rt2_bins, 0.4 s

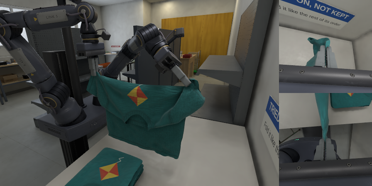R 309 -166 1178, 0 0 -100, 1 -100 0, 3. L 689 -162 1173, 72 -27 -64, -6 -94 33, 3. Base. Camera 770 -631 1302, -44 83 -33, 89 46 -3

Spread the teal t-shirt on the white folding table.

0 128 128 128 128 128 126 243 128 127 128 128 128 128 255 128 128 128
